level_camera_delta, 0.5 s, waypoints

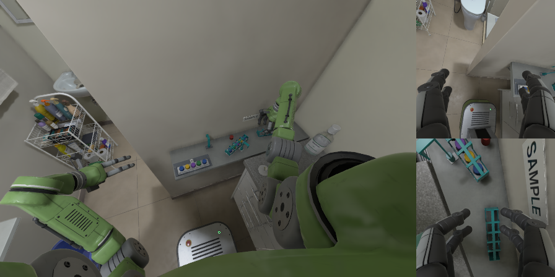R 333 616 546, -13 99 3, -12 -5 99, 54, tips 18 -35 147, 18 35 147, -18 35 146, -18 -35 147. L -392 543 245, 8 80 59, 88 -34 33, 126, tips 18 74 147, 18 -74 147, -18 -74 147, -18 74 147. Base. Head -16 53. Camera 1621, 0 80 60, 100 0 0

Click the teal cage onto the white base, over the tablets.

R575541534502496486501t500500500i500499500m500500499r500500499 L500500500 B500500500
